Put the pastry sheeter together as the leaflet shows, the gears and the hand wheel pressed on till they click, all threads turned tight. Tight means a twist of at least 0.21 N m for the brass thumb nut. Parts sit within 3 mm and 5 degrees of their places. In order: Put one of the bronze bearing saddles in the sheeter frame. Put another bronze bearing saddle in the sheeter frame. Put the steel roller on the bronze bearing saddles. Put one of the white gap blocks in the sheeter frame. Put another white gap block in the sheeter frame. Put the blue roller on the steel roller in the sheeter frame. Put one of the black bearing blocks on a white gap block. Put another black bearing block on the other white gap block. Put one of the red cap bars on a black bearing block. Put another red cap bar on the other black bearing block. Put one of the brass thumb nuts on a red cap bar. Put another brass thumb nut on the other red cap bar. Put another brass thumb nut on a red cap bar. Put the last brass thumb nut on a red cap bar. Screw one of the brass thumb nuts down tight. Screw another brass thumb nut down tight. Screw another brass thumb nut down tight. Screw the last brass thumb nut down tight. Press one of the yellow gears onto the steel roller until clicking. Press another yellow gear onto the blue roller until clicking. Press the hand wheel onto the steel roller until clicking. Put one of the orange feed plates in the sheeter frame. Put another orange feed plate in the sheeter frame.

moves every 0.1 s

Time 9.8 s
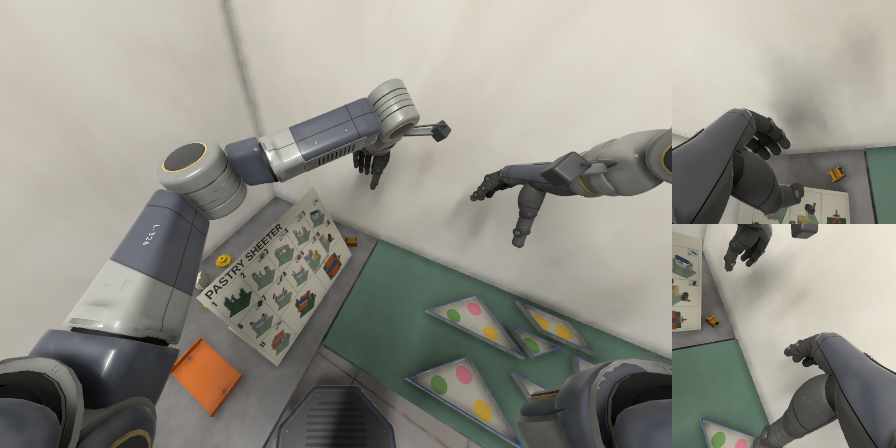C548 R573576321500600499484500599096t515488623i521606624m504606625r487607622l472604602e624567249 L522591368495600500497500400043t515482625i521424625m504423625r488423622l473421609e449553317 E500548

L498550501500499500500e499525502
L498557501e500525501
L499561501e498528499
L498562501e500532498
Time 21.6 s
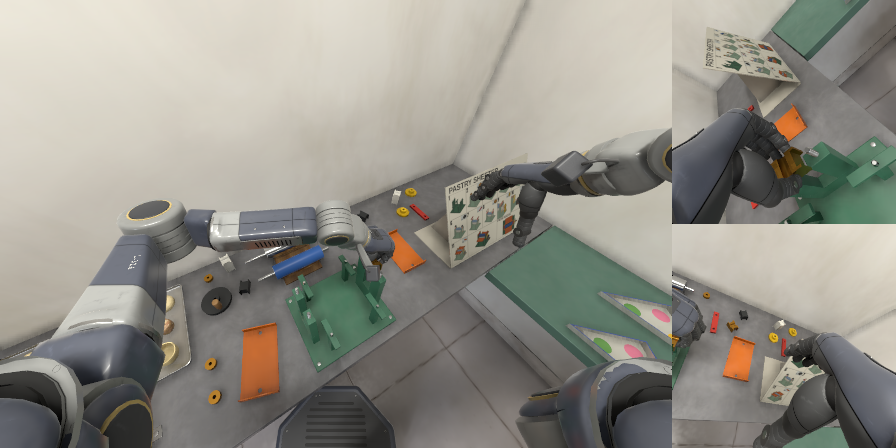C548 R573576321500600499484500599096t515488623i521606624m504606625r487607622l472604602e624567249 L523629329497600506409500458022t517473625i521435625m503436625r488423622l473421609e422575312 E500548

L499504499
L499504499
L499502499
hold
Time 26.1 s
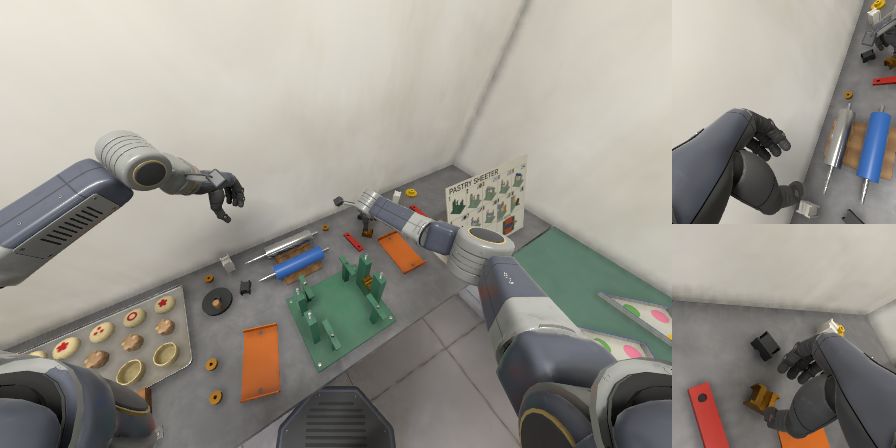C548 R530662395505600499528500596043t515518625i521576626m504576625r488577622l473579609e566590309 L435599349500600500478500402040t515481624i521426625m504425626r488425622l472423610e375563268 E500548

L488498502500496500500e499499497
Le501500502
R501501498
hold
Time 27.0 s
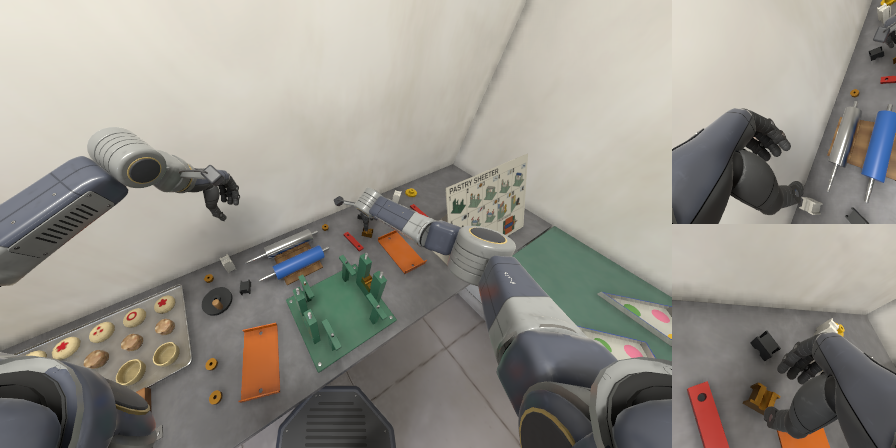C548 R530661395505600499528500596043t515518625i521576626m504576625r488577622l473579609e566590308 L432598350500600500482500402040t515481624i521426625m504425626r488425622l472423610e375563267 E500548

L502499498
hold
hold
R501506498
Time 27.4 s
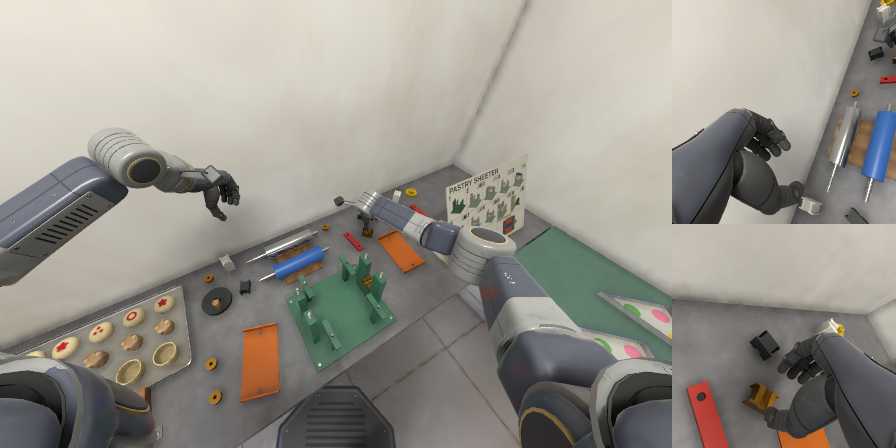C548 R530662395505600499528500596043t515518625i521576626m504576625r488577622l473579609e567590308 L432598350500600500482500402040t515481624i521426625m504425626r488425622l472423610e375563267 E500548

R501514498
R501519498
R501519497
R500517497
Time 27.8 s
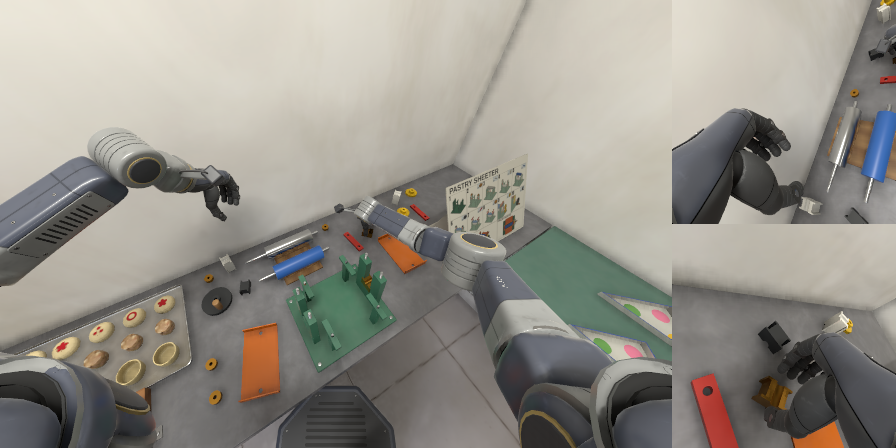C548 R530670394505600499528500596043t515518625i521576626m504576625r488577622l473579609e564593307 L432598350500600500482500402040t515481624i521426625m504425626r488425622l472423610e375563267 E500548

R501513497
R501506498
hold
hold
Rt501508500i500493500m500492500
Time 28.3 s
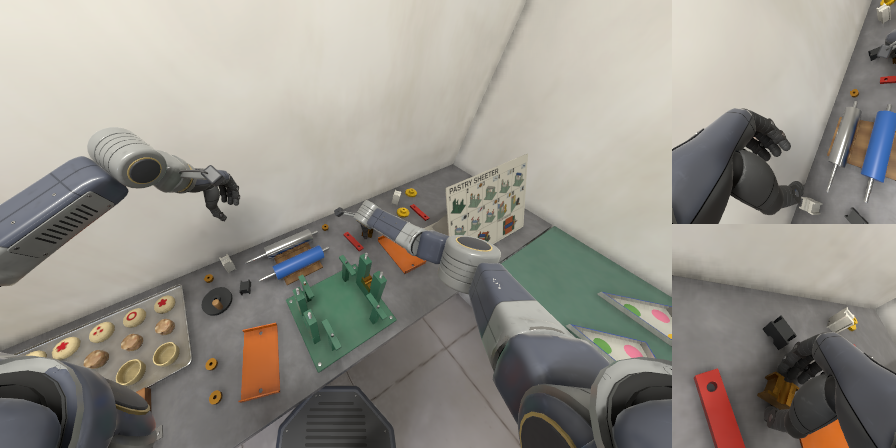C548 R530673394505600499528500596043t515518625i521576626m504576625r488577622l473579609e562595307 L432598350500600500482500402040t515481624i521426625m504425626r488425622l472423610e375563267 E500548

Rt502512500i500487500m500487500
hold
hold
Rt500507499i500496499m500495499
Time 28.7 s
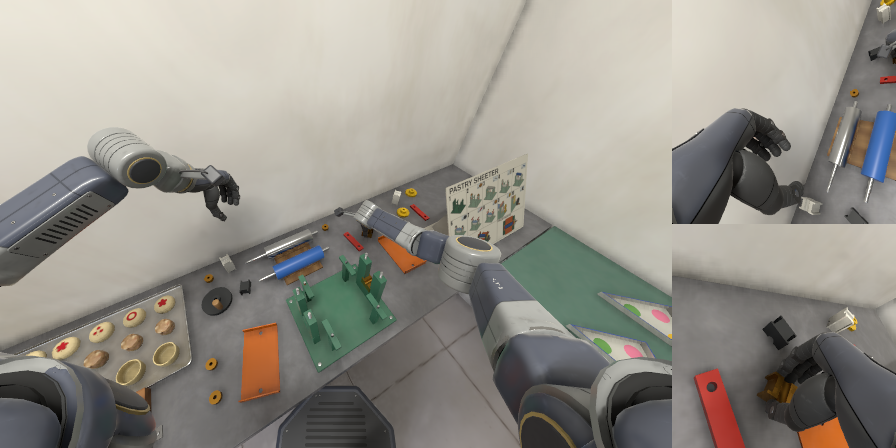C548 R530673394505600499528500596025t517526625i521566626m504566626r488577622l473579609e562595307 L432598350500600500482500402040t515481624i521426625m504425626r488425622l472423610e375563267 E500548

Rt500511498i500494498m500494498
Rt500514497i500492497m500492498
Rt501517496i500491497m500491497
Rt501520495i499489497m501491497
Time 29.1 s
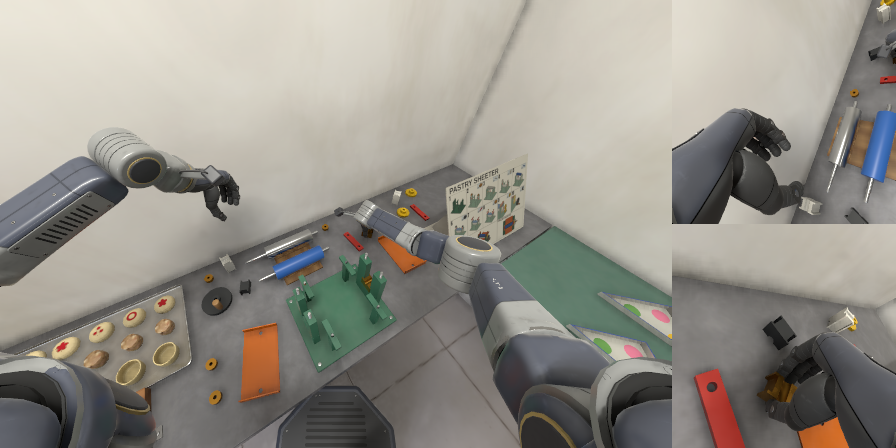C548 R530673394505600499528500596023t517526625i521565625m504564626r488577622l473579609e562595307 L432598350500600500482500402040t515481624i521426625m504425626r488425622l472423610e375563267 E500548

Rt501523493i499488497m501490496
hold
hold
R501489499
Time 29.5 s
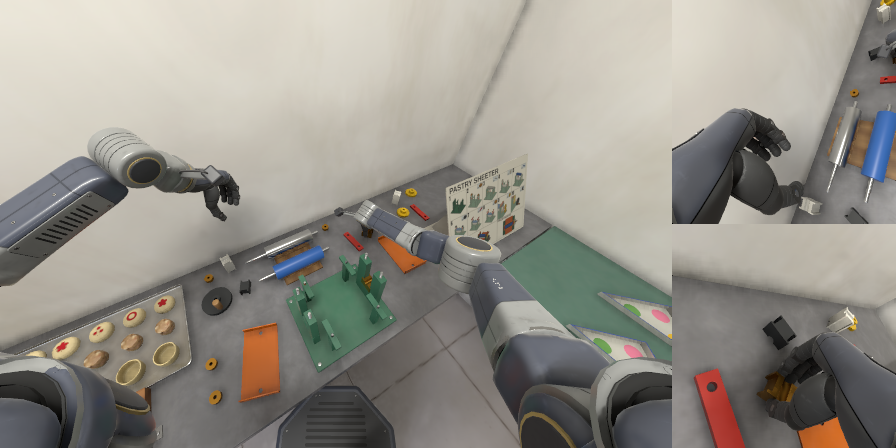C548 R530672394505600499528500596022t517527625i521565626m504564626r488577622l473579609e562595307 L432598350500600500482500402040t515481624i521426625m504425626r488425622l472423610e375563267 E500548

R501477499500499500500
R500465499e514485504
R499457496500498500500e517482504
R497449490500494500500e523481502
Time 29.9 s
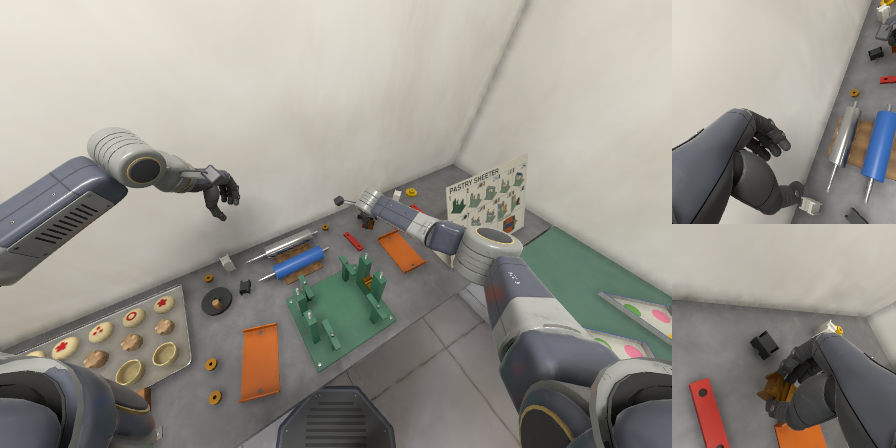C548 R529657393505600499526500597022t517527625i521565626m504564626r488577622l473579609e569589308 L432598350500600500482500402040t515481624i521426625m504425626r488425622l472423610e375563267 E500548

R493444484500489500500e527480499
R487447473500481500500e530482496
R481454464499474500500e531485492
R479466458499470500500e529490489
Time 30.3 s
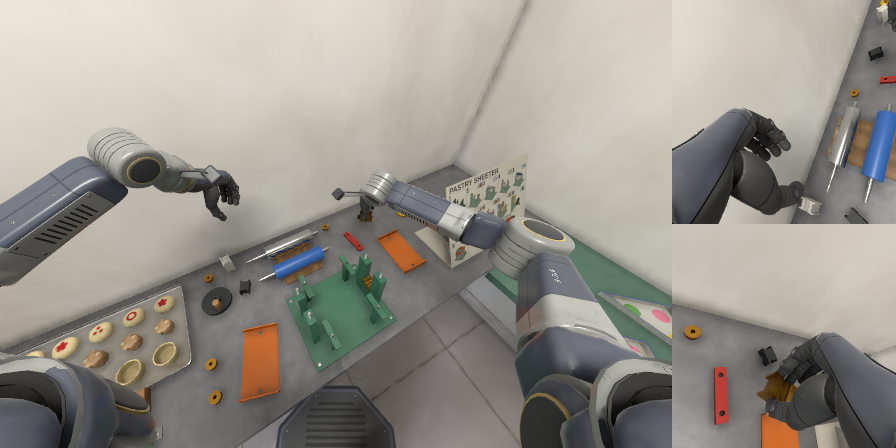C548 R524637383506600501500499600022t517527625i521565626m504564626r488577622l473579609e582582305 L432598350500600500482500402040t515481624i521426625m504425626r488425622l472423610e375563267 E500548

R477476456499468500500e525494488
R476482455499467500500e521495489
R475485455500466501500e518495490
R475486454500466501500e514495492
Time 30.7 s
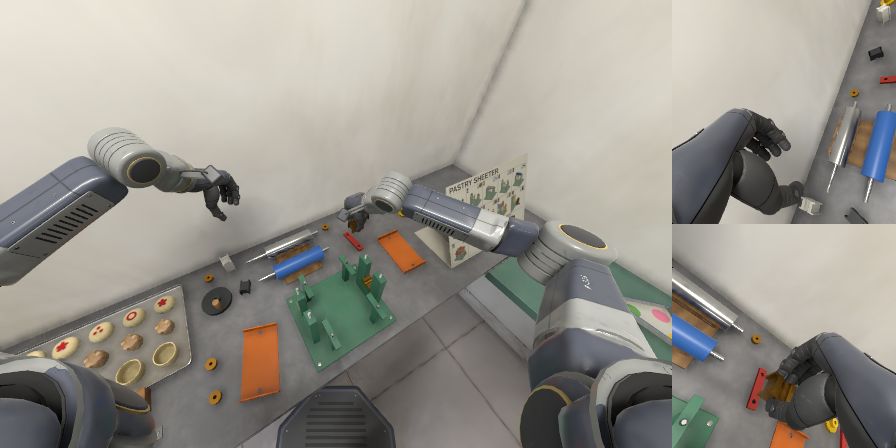C548 R512628362505600504448499585022t517527625i521565626m504564626r488577622l473579609e592579301 L432598350500600500482500402040t515481624i521426625m504425626r488425622l472423610e375563267 E500548

R476486454499466500500e509495495
R476485455499467500500e505495498
R475485455499467501500e501496500
R475486455499466501500e499497502
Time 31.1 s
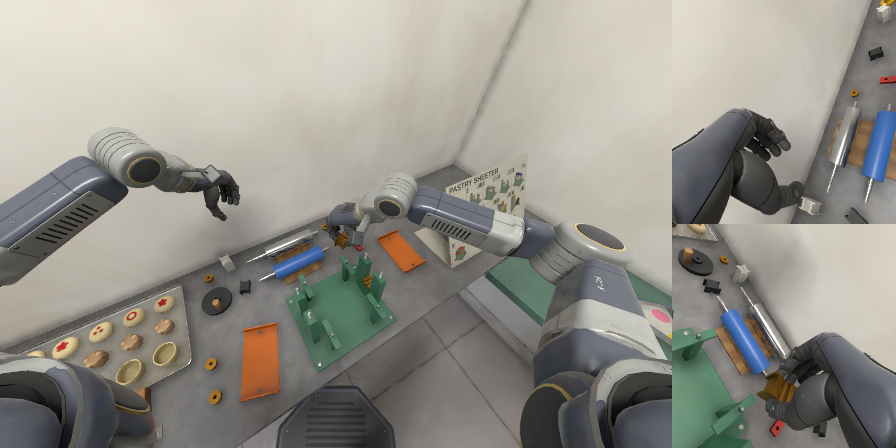C548 R501622343503600505413500550022t517527625i521565626m504564626r488577622l473579609e595577299 L432598350500600500482500402040t515481624i521426625m504425626r488425622l472423610e375563267 E500548

R475486455500466501500e494498505
R475485455500467500500
R476485455499467500500
R476485455499467501500
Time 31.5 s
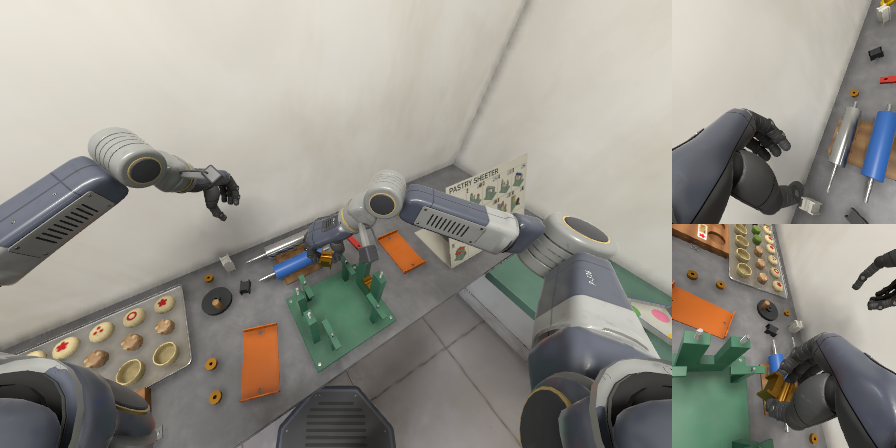C548 R491616324501600506400501501022t517527625i521565626m504564626r488577622l473579609e591576302 L432598350500600500482500402040t515481624i521426625m504425626r488425622l472423610e375563267 E500548

R476487455499467501500e476499514
R477493457500468500500e473499515
R479502460500470500500e472504513
R485517471499479500500e480514506
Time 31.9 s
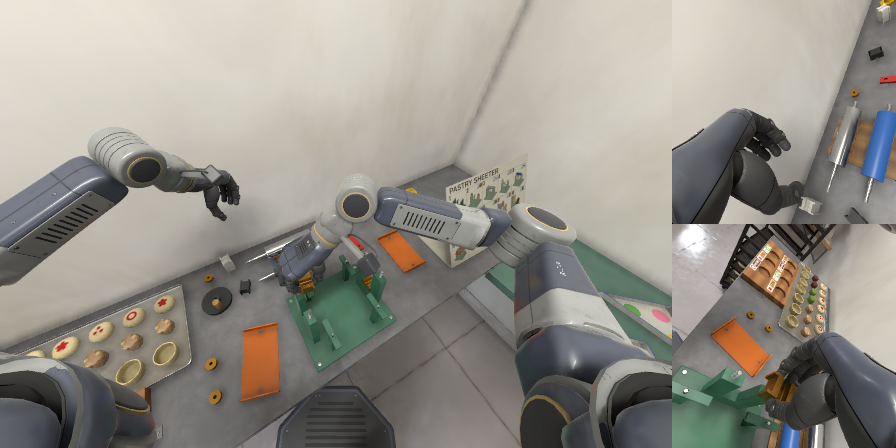C548 R481615306498600505410501456022t517527625i521565626m504564626r488577622l473579609e580576308 L432598350500600500482500402040t515481624i521426625m504425626r488425622l472423610e375563267 E500548

R492530484499488500500e488518500
R498531493e496516497
R501524497
R501512499
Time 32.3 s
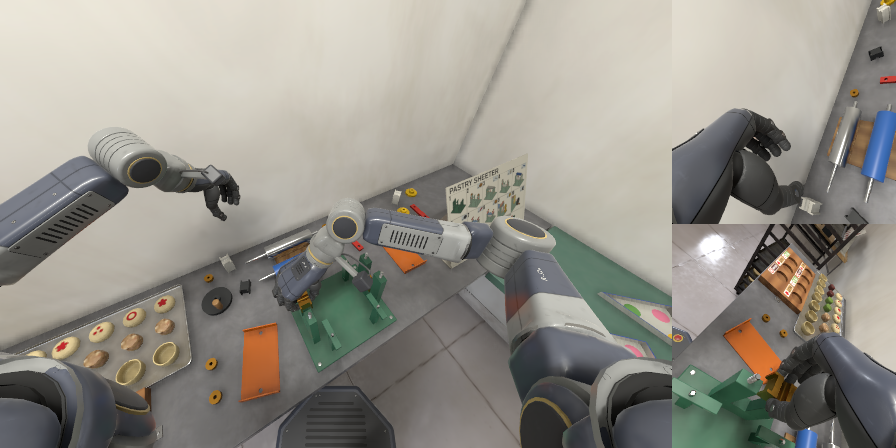C548 R479628303498600504413500451022t517527625i521565626m504564626r488577622l473579609e577583308 L432598350500600500482500402040t515481624i521426625m504425626r488425622l472423610e375563267 E500548

hold
R501499499
hold
hold
hold
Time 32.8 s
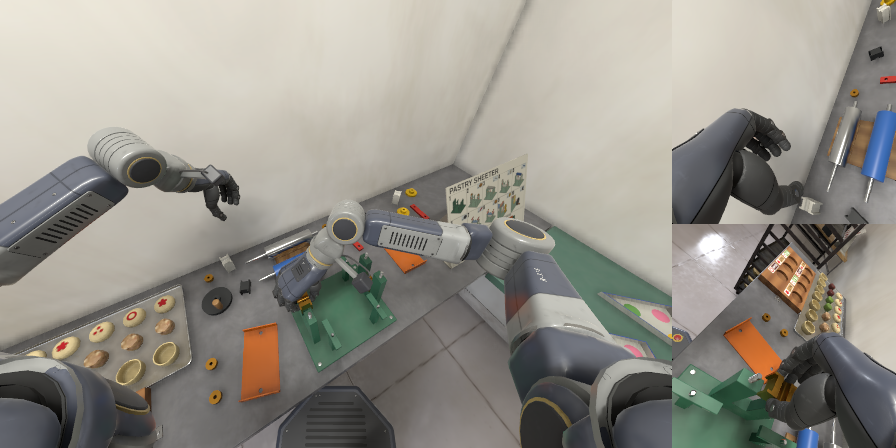C548 R479628304498600504413500451022t517527625i521565626m504564626r488577622l473579609e578583307 L432598350500600500482500402040t515481624i521426625m504425626r488425622l472423610e375563267 E500548

R501499498500496501500
R500500498500493501500
R500502498500495501500
R501503499
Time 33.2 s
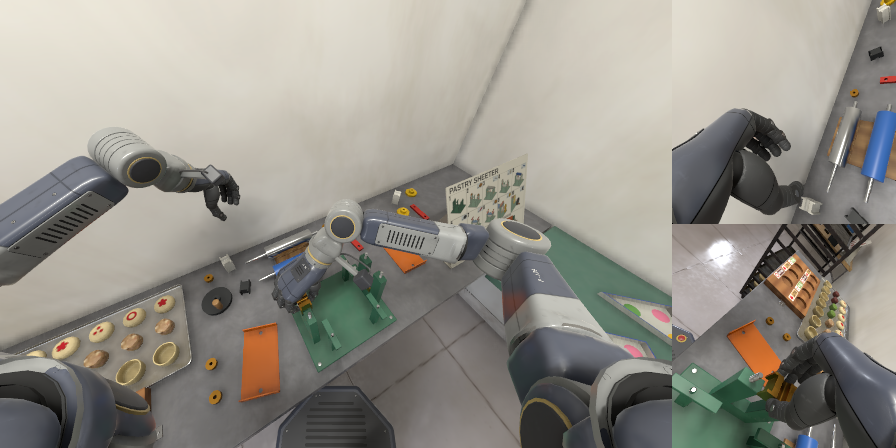C548 R479628303497600504416499445022t517527625i521565626m504564626r488577622l473579609e576585307 L432598350500600500482500402040t515481624i521426625m504425626r488425622l472423610e375563267 E500548

R501504499
R501504499
hold
R501500499
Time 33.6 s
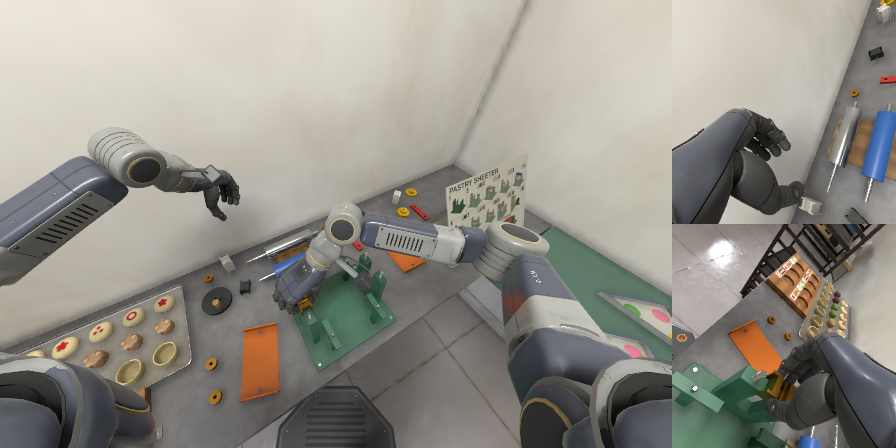C548 R479630303496600504417499445022t517527625i521565626m504564626r488577622l473579609e576586307 L432598350500600500482500402040t515481624i521426625m504425626r488425622l472423610e375563267 E500548

hold
hold
R501505498
R501513498
R501520499
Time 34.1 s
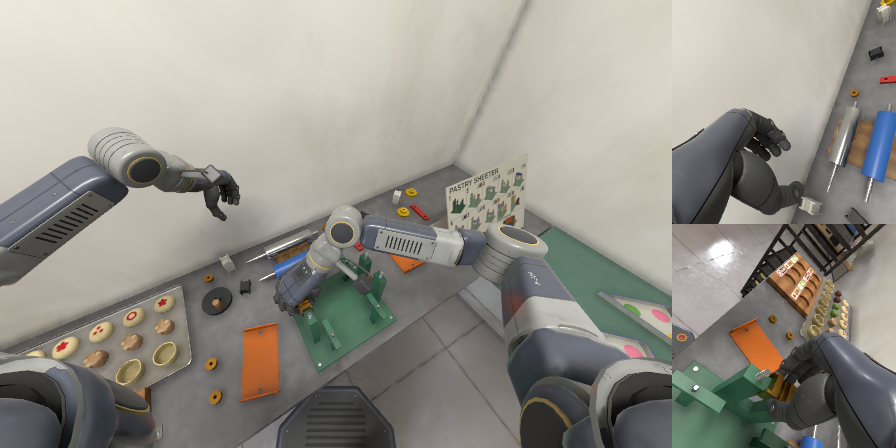C548 R479632303496600504416499445022t517527625i521565626m504564626r488577622l473579609e577587306 L432598350500600500482500402040t515481624i521426625m504425626r488425622l472423610e375563267 E500548

R501525499e499509496
R501526499
R501525499
R501520499
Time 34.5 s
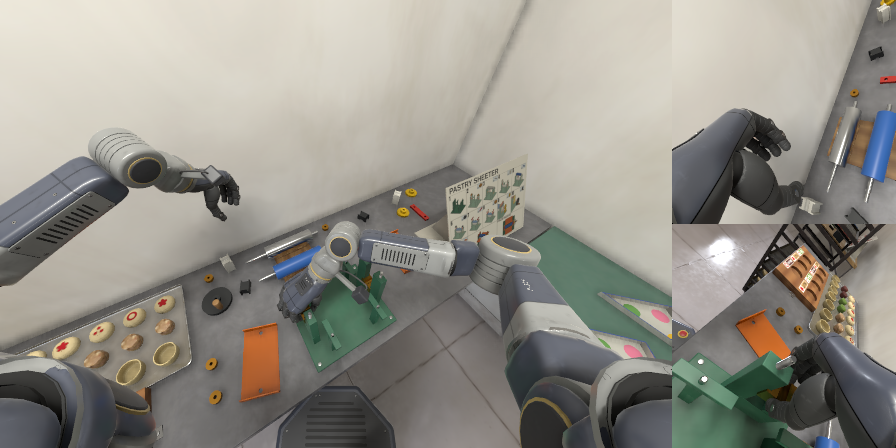C548 R479645303496600504416499445022t517527625i521565626m504564626r488577622l473579609e576593304 L432598350500600500482500402040t515481624i521426625m504425626r488425622l472423610e375563267 E500548

R501514499
R501507499
hold
hold
Li500499500
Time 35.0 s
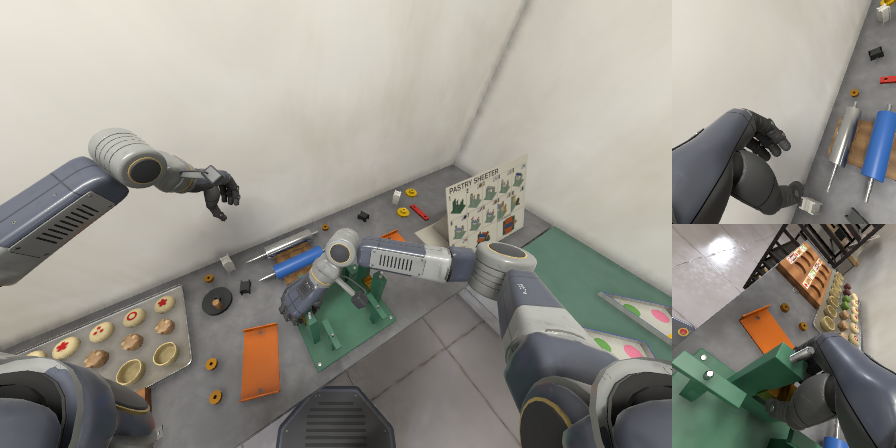C548 R479649303496600504416499445022t517527625i521565626m504564626r488577622l473579609e576595303 L432598350500600500482500402040t515481624i521426625m504425626r488425622l472423610e375563267 E500548

Lt500503501i501495501m500498500r500502500
Lt500513502i501485502m501491501r500514494l501504499
Lt500523501i502479501m501479501r501527478l505526490
Lt500527498i502474498m502473500r502533455l507537471
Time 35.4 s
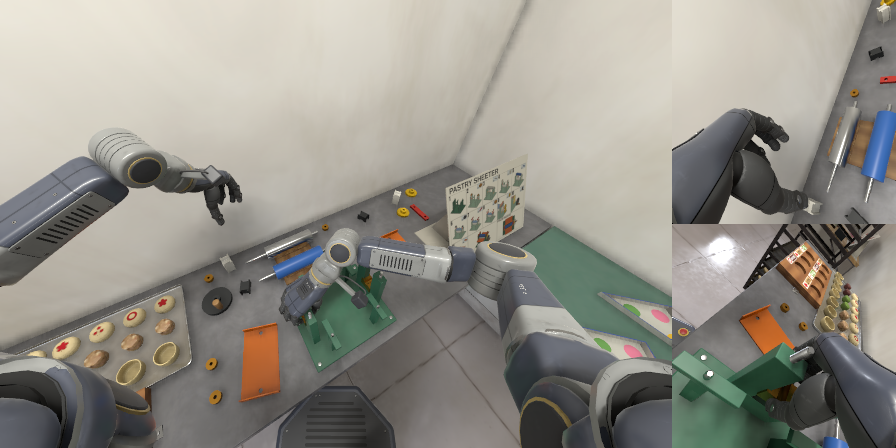C548 R479649303496600504416499445022t517527625i521565626m504564626r488577622l473579609e576595303 L432598350500600500482500402072t515497626i522408627m505411627r488446608l475439605e375563267 E500548

Lt500520497i502482497m502477498r502520457l505531456
Lr501508471l502513461
Lm501495499
Lm500499500
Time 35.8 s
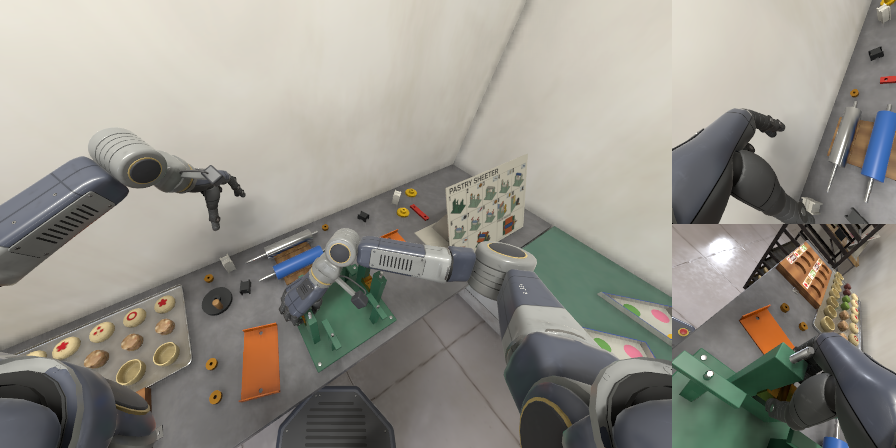C548 R479649303496600504416499445022t517527625i521565626m504564626r488577622l473579609e576595303 L432598350500600500482500402096t515512623i524394624m506393625r490460571l479461561e375563267 E500548

Rt498502500i500499500m500499500 L502501499500499500500t500496501i500504501m500505500r500500495l500500497
Rt499501500 L507509501500496500500t500488501i500512501m500512500
Rt500499500i500501500m500501500r500501500l500501500 L513518504500493500500t500489501i500512501m500512500
Rt501499500i500502500m500502500r500503500l500503500 L518528507500489500500t500487500i500511500m500512500
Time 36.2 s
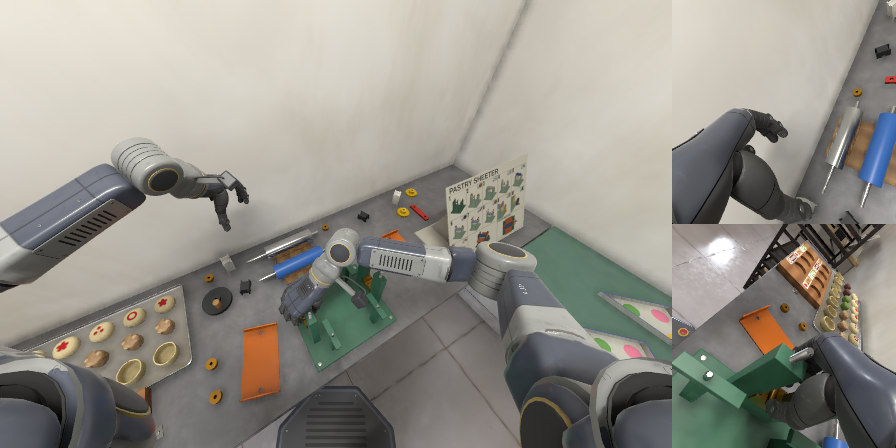C548 R479649303496600504416499445024t516526625i521565626m504565626r488577622l473579609e576595303 L435604352501600500490500401080t515502624i524406626m506405625r490460566l478461559e376565270 E500548

Rt500495500i500506500m500507500r500506500l500505500 L523536509500485501500t500494501i500501500m500504500
Rt499492499i500509499m500510499r500508500l500506500 L528544511500482501500t501473499i499512500m500513499r500499498l501500499e520515536
R501498499t498494499r500504500l500504500 L531550513501479500500t500496500i500501500m500501500r500499500l501500500e527521540
R501491499m500504499r500499500l500501500 L533553514501478500500t501475497i499512500m500512499r500499498l500500499e534527541
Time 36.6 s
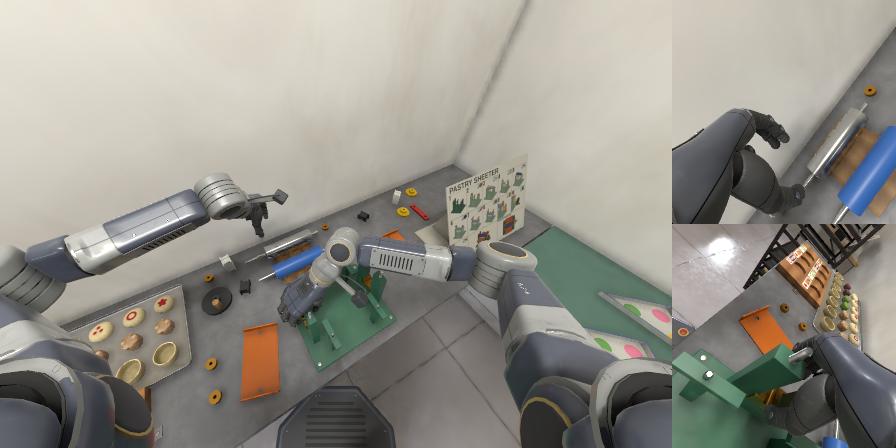C548 R479648303496600504416499445040t516519625i521574625m504574625r488584622l473586609e576594303 L447624357500600500518500402056t515485625i523414626m506413625r490460566l479461559e384571284 E500548

R501482499i500501500m500501500r500496500l500496500 L533552513500478500500t500510500i501498500m500498501r500500501l500500501e540530539
R501475499r500494500l500495500 L530548511500480500500e541530532
R501470499r500494500l500494500 L525542511501482500500e538525525
R500472498r500494500l500495500 L515535514501487500500m500498500e531519517
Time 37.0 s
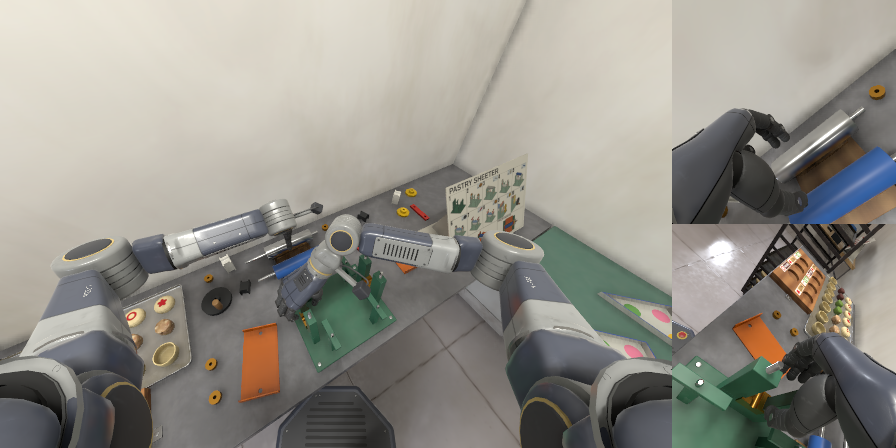C548 R479637303496600504416499445041t515519624i521574625m504575625r488577622l473580609e576590305 L459644363500600500545499411064t515493625i524413626m506413626r490460566l479461560e401584298 E500548

R500478498 L504528519501492500500e522512511
R500488499 L493521524501496500500
R500496499 L486517526
L488517519500500500500
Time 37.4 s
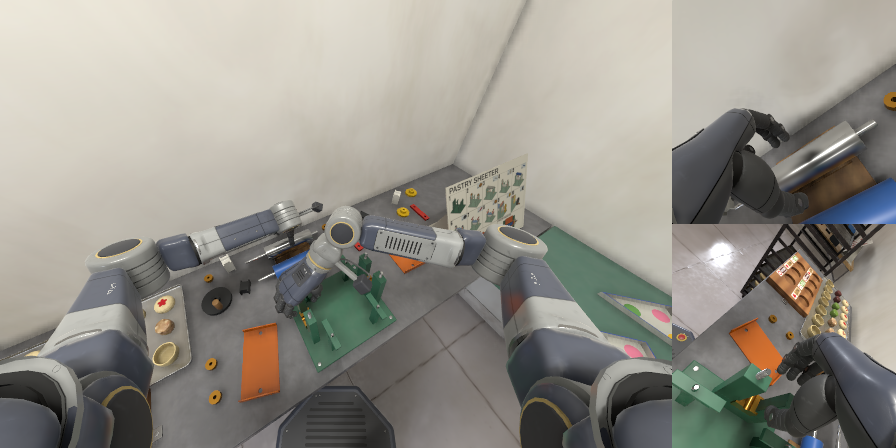C548 R479632303496600504416499445041t515519624i521574625m504575625r488575622l473577609e576587306 L456654374500600500550500413065t515493625i524413626m506412626r490460566l479461560e408588301 E500548

L494516510
L498509503
hold
hold
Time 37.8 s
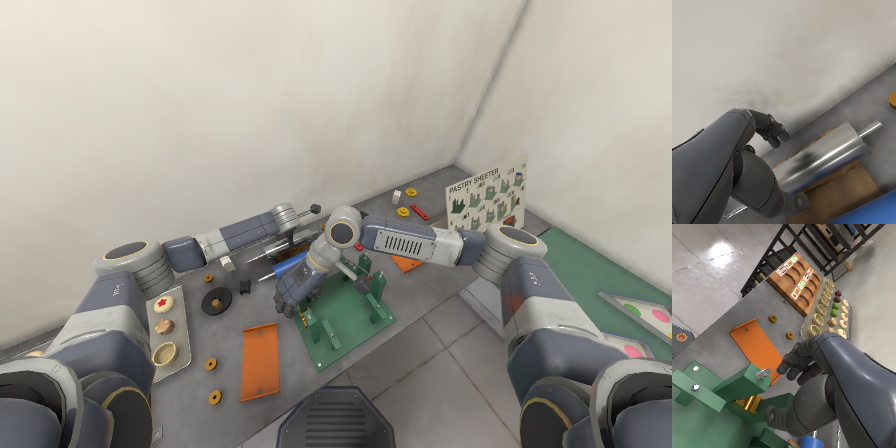C548 R479632303496600504416499445041t515519624i521574625m504575625r488575622l473577609e576587306 L455658375500600500549500413065t515493625i524413626m506412626r490460566l479461560e409590301 E500548

hold
L500500499
hold
hold
R500500499
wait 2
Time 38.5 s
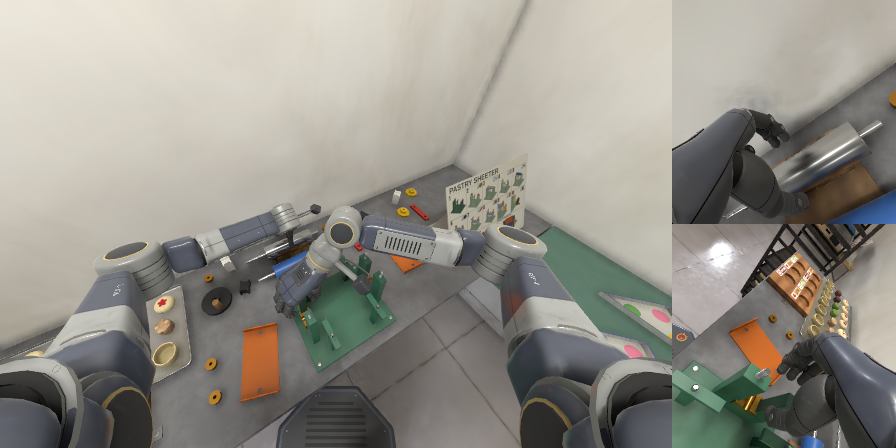C548 R479633303496600504416499445041t515519624i521574625m504575625r488575622l473577609e576587306 L455658375500600500549500413065t515493625i524413626m506412626r490460566l479461560e409590301 E500548

L500506499
L500514500
L500519500e507506501
L500520500e507506501
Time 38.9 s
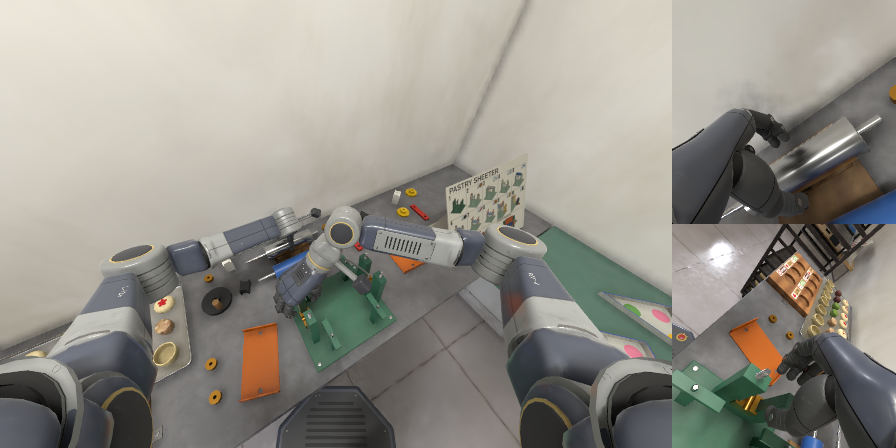C548 R479633303496600504416499445041t515519624i521574625m504575625r488575622l473577609e576587306 L454664376500600500549500413065t515493625i524413626m506412626r490460566l479461560e410592301 E500548

L500517499e506507500
L500513499501499500500e505506500
L500506499
hold
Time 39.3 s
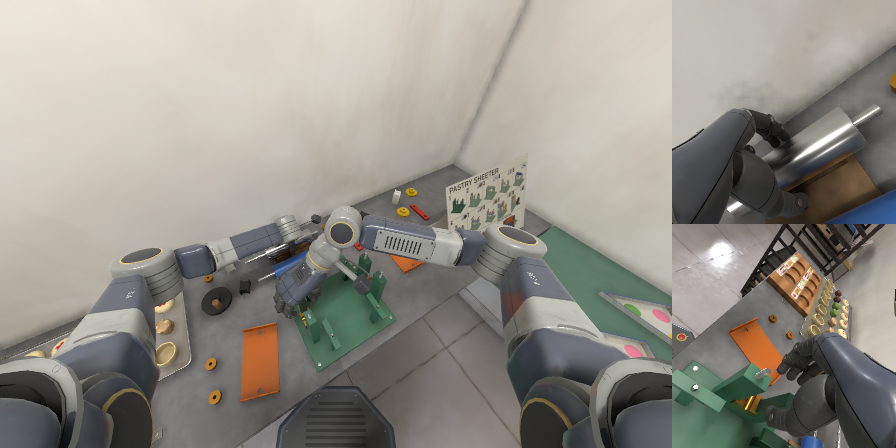C548 R479632303496600504416499445041t515519624i521574625m504575625r488575622l473577609e576587306 L454669376500600500550500414065t515493625i524413626m506413626r490460566l479461560e412594301 E500548

L500499499
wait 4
L500499499
hold
hold
Lt500492500i500506500m500508500
Lt500489500i500510500m500512500
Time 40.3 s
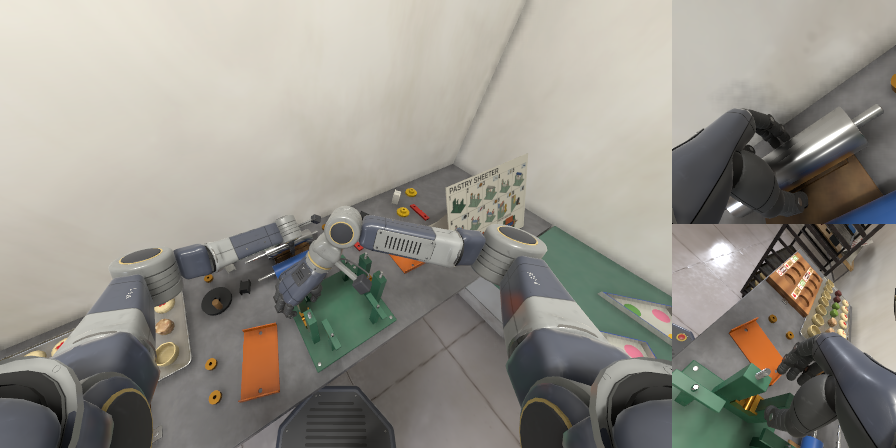C548 R479632303496600504416499445041t515519624i521574625m504575625r488575622l473577609e576587306 L454669376500600500550500414059t515490625i524415626m506416626r490460566l479461560e412594301 E500548

Lt500489500m500512500
Lt500490500i500511500m500511500
Lt500503500i500506500m500501500
Lt500501499i500502499m500502499
